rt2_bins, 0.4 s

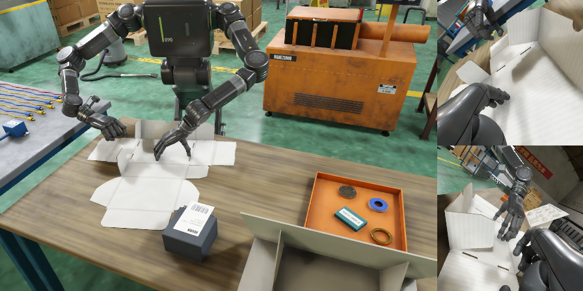R 484 -178 55, 11 41 -90, 24 87 43, 31, tips 15 15 108, 16 79 109, 6 44 75, -10 40 66, -21 39 59. L 513 45 15, 2 -3 -100, -13 99 -3, 96, tips 15 13 122, 21 -106 124, 4 -107 125, -13 -107 122, -28 -104 102. Base. Camera 1490 363 778, -80 -11 -59, -11 99 -4

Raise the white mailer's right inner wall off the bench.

0 138 83 114 94 139 107 171 128 128 128 128 128 128 128 128 128 128 128 128 128 128 128 128 128 128 128 128 128 19 128 128 128 128 128 128 128 128 128 128 128 128 128 128 128 128 128 128
